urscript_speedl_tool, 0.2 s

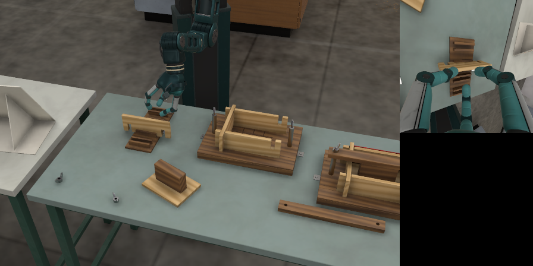R -174 989 1338, -48 88 2, -65 -37 66, 38, tips 0 -27 153, 24 14 153, -24 14 153. Base. Camera 1133, -2 64 77, 100 3 0

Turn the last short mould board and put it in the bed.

speedl(in_tool([0.046, 0.147, 0.156, -0.33, -0.19, 0.16]), a=5)
rq_move(189)
set_thumb([0.000, 0.000, 0.000])
set_index([0.000, 0.000, 0.000])
set_middle([0.000, 0.000, 0.000])
set_base([0.000, 0.000, 0.00])
